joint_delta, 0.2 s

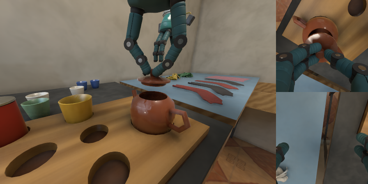R joints 101 105 -59 112 108 -95 -66, 433 -388 963, 1 1 -100, -19 98 0, 112, tips 0 -65 145, 12 64 147, -12 63 147. L joints 138 14 -75 98 -77 84 150, 299 -180 936, 7 -5 -100, 81 59 2, 4, tips 0 11 145, 12 -9 146, -12 -12 147. Torso joints 374. Base. Head -35 17. Camera 170 -54 942, 78 -55 -29, -58 -81 0

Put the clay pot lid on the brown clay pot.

R500500500500500500500501t500500500i500500500m500500500 L497500497505496496504496t500492497i500503499m500510496 B500500500 E501500
